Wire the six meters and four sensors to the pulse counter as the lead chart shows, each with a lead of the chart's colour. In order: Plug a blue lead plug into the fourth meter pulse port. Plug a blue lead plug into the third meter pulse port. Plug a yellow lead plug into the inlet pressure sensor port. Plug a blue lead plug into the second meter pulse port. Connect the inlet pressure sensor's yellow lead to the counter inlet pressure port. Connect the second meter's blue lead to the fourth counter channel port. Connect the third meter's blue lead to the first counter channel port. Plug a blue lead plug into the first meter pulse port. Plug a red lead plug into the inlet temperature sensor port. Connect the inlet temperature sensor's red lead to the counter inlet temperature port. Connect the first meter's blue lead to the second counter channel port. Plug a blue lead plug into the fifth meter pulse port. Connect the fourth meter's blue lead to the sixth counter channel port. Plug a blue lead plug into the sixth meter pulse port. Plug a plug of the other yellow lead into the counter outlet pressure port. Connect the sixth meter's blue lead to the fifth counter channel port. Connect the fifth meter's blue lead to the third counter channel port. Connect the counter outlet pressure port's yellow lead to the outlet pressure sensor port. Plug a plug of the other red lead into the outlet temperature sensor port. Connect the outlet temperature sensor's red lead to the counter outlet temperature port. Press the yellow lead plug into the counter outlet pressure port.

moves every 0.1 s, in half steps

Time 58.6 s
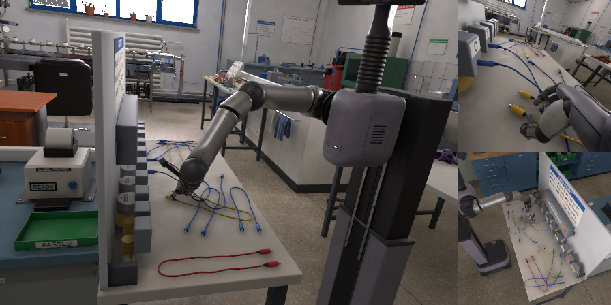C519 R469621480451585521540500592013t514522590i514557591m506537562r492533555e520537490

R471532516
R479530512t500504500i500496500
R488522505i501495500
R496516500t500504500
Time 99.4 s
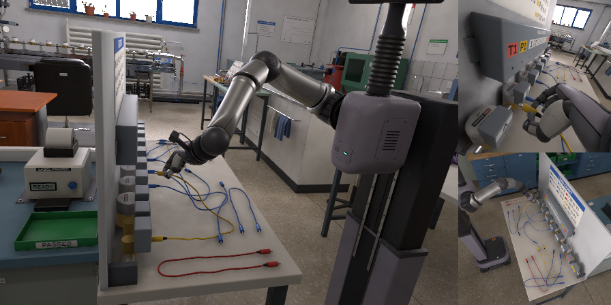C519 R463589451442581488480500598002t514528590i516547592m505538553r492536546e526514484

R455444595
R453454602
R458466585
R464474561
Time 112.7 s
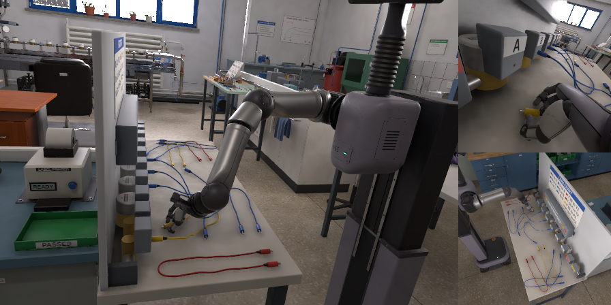C519 R469627443449585486474500596012t514521591i515556591m505536560r492534553e524540474

R504498502r500500502
R506500504t500504500i500496500m500500502
R508500503t500504500i500495500r500500501
R508500503i501495500
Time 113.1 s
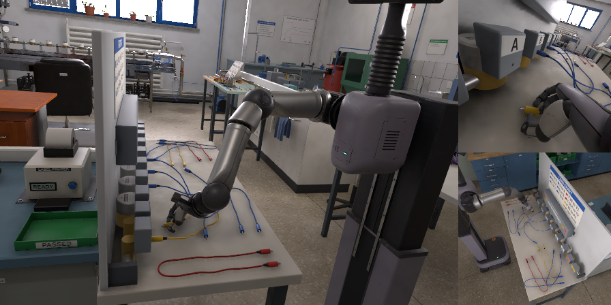C519 R470627443449585486474500596008t514525591i515553592m505536562r492534555e524540474

Rt501503500i501495500
Ri501495500
Rt500498500i500499500
Rt501505497i501493496m500500499r500500499
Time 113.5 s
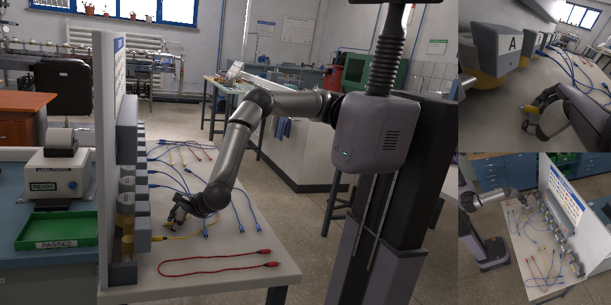C519 R470627444449585486474500596005t515526591i515550592m505536562r492534555e524539474

Rt501513493i502487492m500500497r500500497
Rt502517491i503484490
R502494500t502515492i502487492m500500497
R502486500t501510496i500492496m500500497r500500498
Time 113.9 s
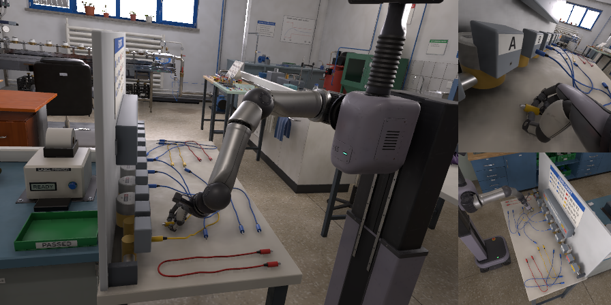C519 R470627444449585486474500596002t514527590i517546590m505536560r492534553e524539474

R502474500t501507497i500494498r500500498
R502464500m500500497r500500498
R502456500r500500498
R502450500m500500497r500500498
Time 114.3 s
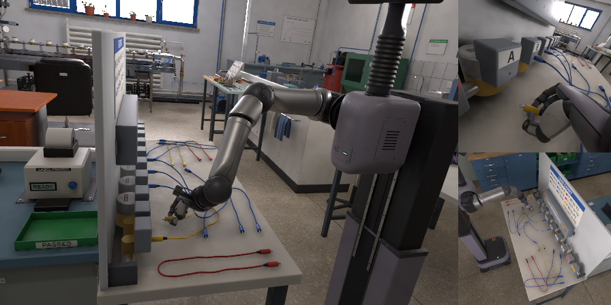C519 R470621444449585486473500596002t514527590i515547592m505536556r492534550e524535475

R502454500
R502462500i501493496r500501498
R502478498
Rm500501499
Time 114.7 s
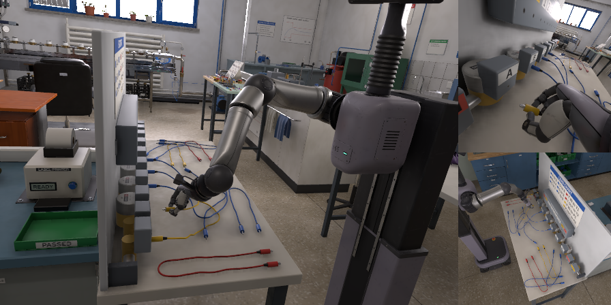C519 R470615444449585486474500596002t514527590i515547591m505536554r492535548e524530477

hold
R502498500r500501499
hold
R502496502t501509496i502492496
R500492504498506502500t501510495i502491495r500501500
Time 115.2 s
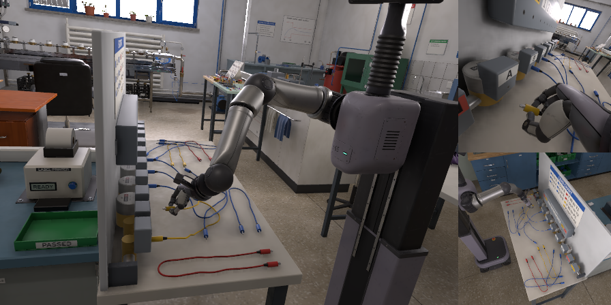C519 R470614444449585486474500596003t514527590i516547591m505537553r492536547e524529477

R495484510498514506500t501512495i502490495
R486466525499520508500i501490494
R475446544499522508500
R466426559
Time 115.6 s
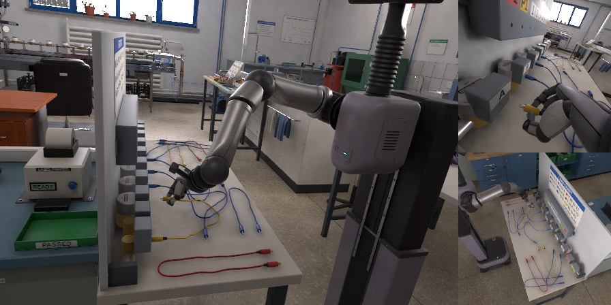C519 R467608449444583492485500599002t514528591i516547591m505537553r492536547e524527479

R461416569
R459410573
R457410573
R459412571e510444557
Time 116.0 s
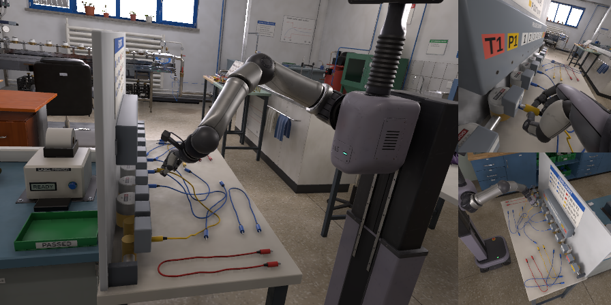C519 R459592462444582492486500599002t514528591i516547591m505537553r492536547e524516490

R462420565
R465436549500502500500
R470456532
R477476514
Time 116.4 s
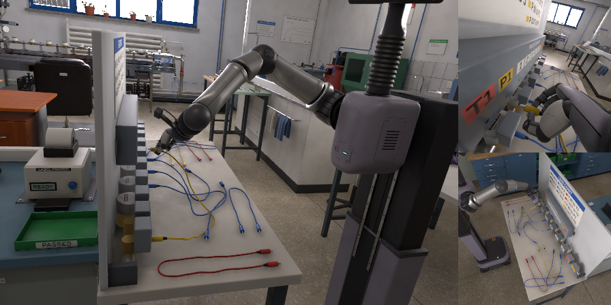C519 R453582470444583492487500599002t514528591i516547591m505537553r492536547e525510497

R484488501
R492496497
hold
hold
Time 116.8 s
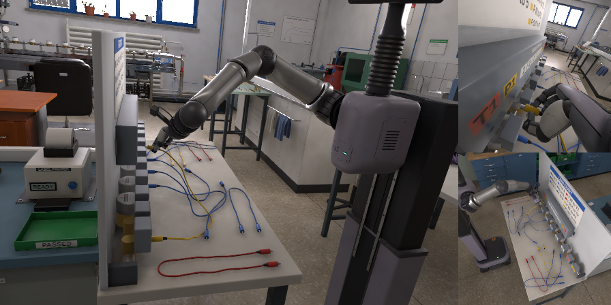C519 R451581471444583492487500599002t514528591i516547591m505537553r492536547e525511497

hold
R490498495502500498500
R481500491502502496500
R475500490
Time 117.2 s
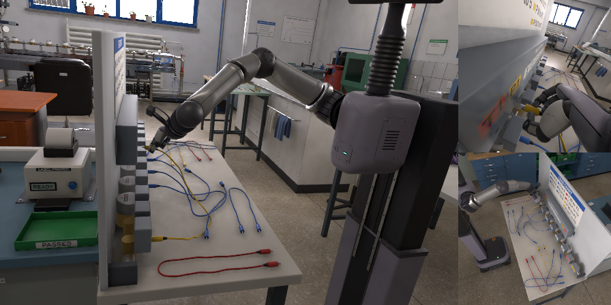C519 R449581470445583493488500599002t514528591i516547591m505537553r492536547e524512496

R475498490
R479498491
R483496493
R488496495t503512494i502489494
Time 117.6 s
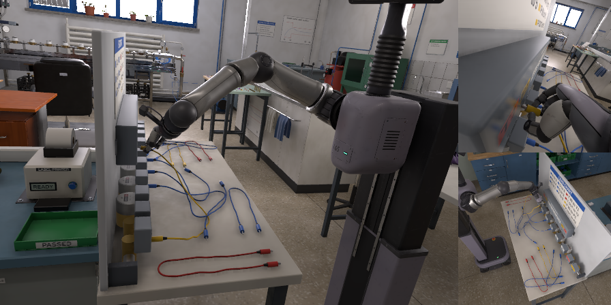C519 R445581469446584494488500599001t512528590i516547591m505537553r492536547e523515493

Rt505514492i503487492
Rt506516492i503485491
Rt506517491i503483488
Rt506518490i504482487
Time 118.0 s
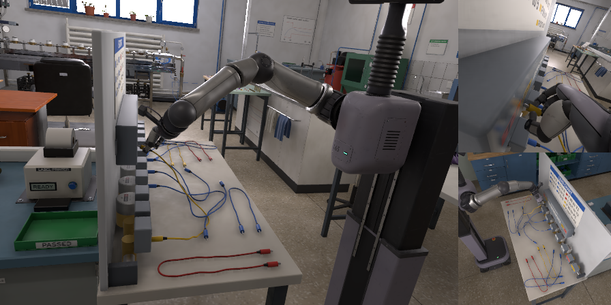C519 R445581469446584494488500599000t512530589i516546591m505537553r492536547e523516493

R496498496t507521487i505480484
R494498494i505479483
R489496491
R485496489t507522487
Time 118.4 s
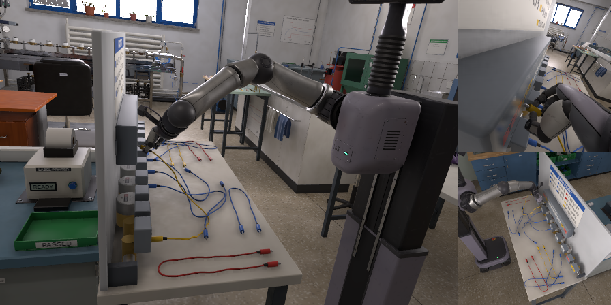C519 R444581469446584494488500599000t511530589i516547591m505537553r492536547e523516493

R483496489
R481496487
R481498489
R485498493
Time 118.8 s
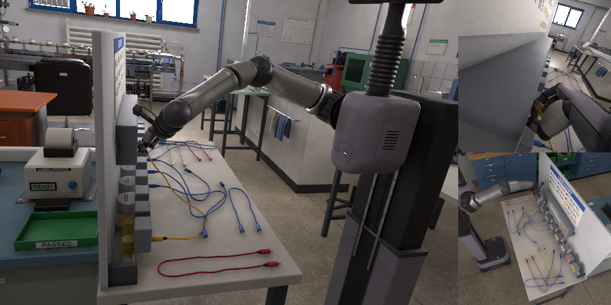C519 R442581467445584494488500599000t512535588i517541589m505538552r492536547e523518491

R492498497t506518489i504484488
Rt506519488i504483486
Rt506520487i504482485
R496500500t507521485i505481483
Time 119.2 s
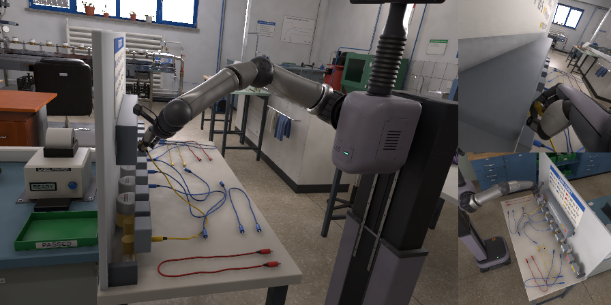C519 R442581467445583494488500599000t512535589i517541590m505538553r492536547e523519490

R504502504
R508502505t507522484i505480482
R511502507i505480481
Rt506519486i504483484m500500499r500500499
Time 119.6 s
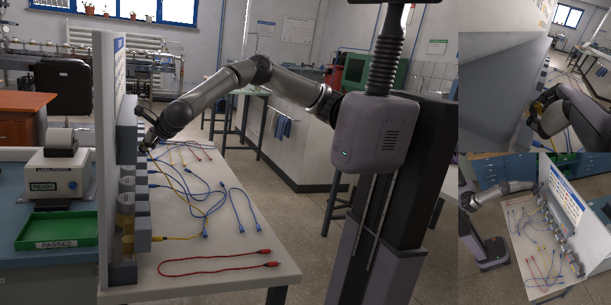C519 R443581468445584493488500599000t512535590i516540591m505538553r492536547e523517492

Rt506517489i504484486
hold
hold
R510504493m500500501
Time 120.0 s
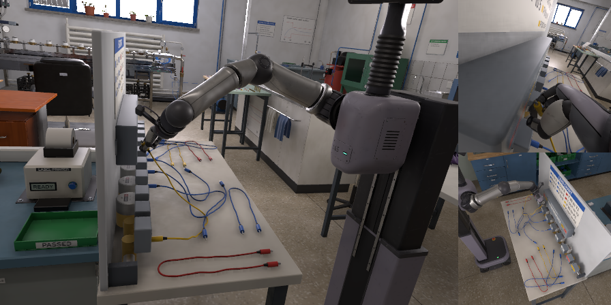C519 R443581468445584493488500599000t512535590i516540591m505538552r492536546e523517492

R519514485500498498500
R538534467502494496500
R557554450502490494500
R570570439501488492500
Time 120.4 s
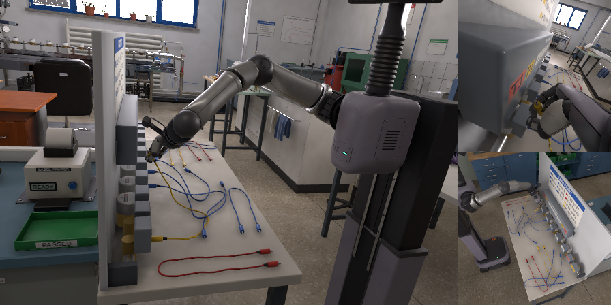C519 R449587464447585492485500599000t512535590i516540591m505538552r492536546e523517490

R577576432501488492500
R579578432501488492500
R579582432501488492500
R576584435502488494500
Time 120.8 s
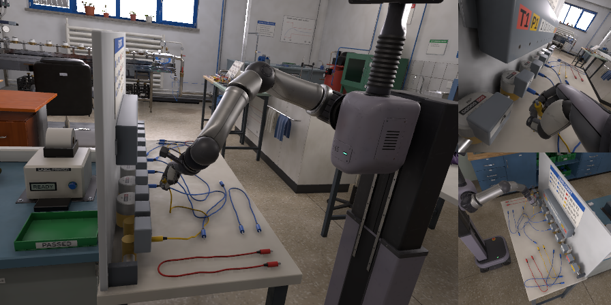C519 R462601451452587489477500597000t512535590i516540591m505538553r492536546e524522484

R568590441502492494500
R549598456
R530602476500498498500
R513586491
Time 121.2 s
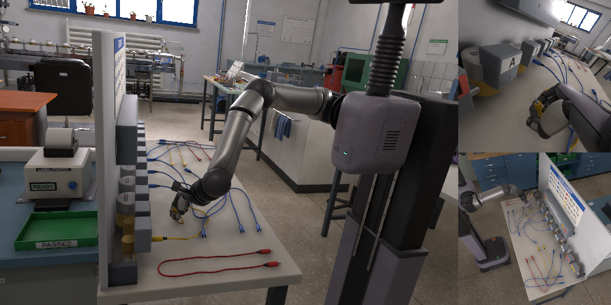C519 R472621443455589488474500597000t512535590i516540591m505538552r492536546e524533475

R506560498i504485486r500500501
R504530500t504511493i502491491m500500502r500499502
Rt503498499i500505498m500499506r500497505
Rt502488501i498515500m500497508r500499505
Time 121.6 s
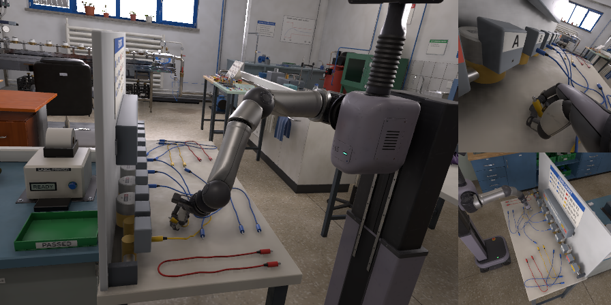C519 R472626443455589488474500596000t513535590i516543591m506538553r492534549e525539473

Rt502486502i498516500m500498509r500498506
Rt501487502i498512500m500500508r500500505
Rt500494500m500501506
Rt500499499m500501502
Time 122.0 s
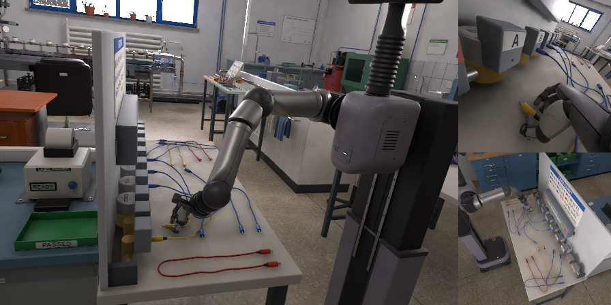C519 R472627443455589488474500596014t514521591i514557591m506537563r492534555e524539474

Ri500499500
Ri500499500
hold
R502496500
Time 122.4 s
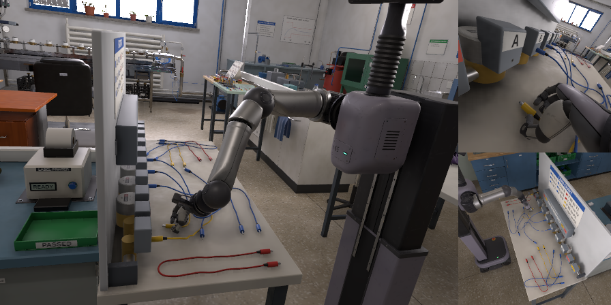C519 R472627443455589488474500596012t514522590i514557591m506537563r492534555e524539474

R502492500
R502478500
R504464500
R518454505498500504500
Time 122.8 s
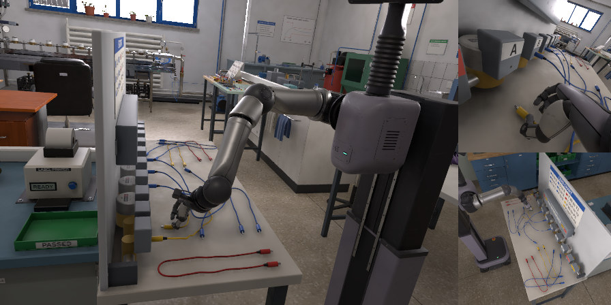C519 R473622443455588488474500596012t514522590i514557591m506537563r492534555e524536474

R535454508499500508500
R541466509497500510500
R537480507497500510500
R523492506
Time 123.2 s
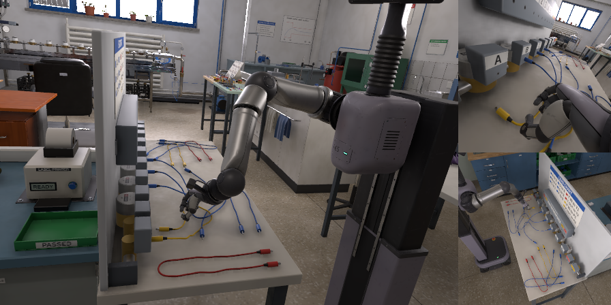C519 R479617444450585486473500596012t514522590i514557591m506537563r492534555e525528476

R510496503
hold
hold
hold
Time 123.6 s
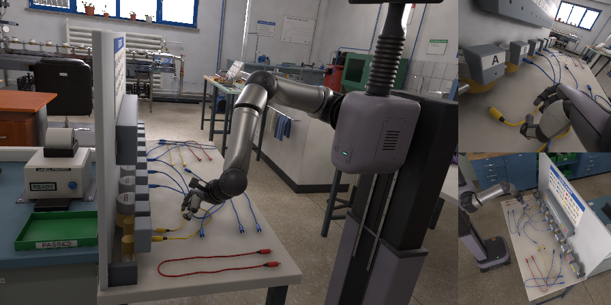C519 R479617444449585486473500596012t514522590i514557591m506537563r492534555e525527476

hold
hold
hold
hold
